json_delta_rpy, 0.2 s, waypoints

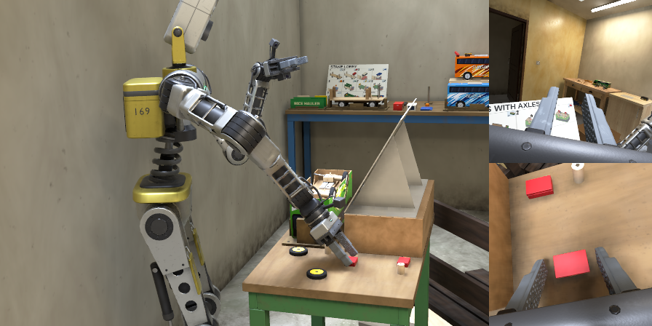R 489 -359 20, 59 -23 -77, -37 -93 0, 62. L 411 96 505, 53 -82 22, -83 -55 -7, 31. Base. Camera 201 -2053 665, 1 98 -22, 100 -2 -4

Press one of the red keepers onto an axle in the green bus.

{"right": {"position": {"x": 1.6, "y": -1.0, "z": -1.6}, "rotation": {"roll": 0.0, "pitch": -0.1, "yaw": 0.0}}, "left": {"position": {"x": -0.4, "y": 0.0, "z": 0.1}}}
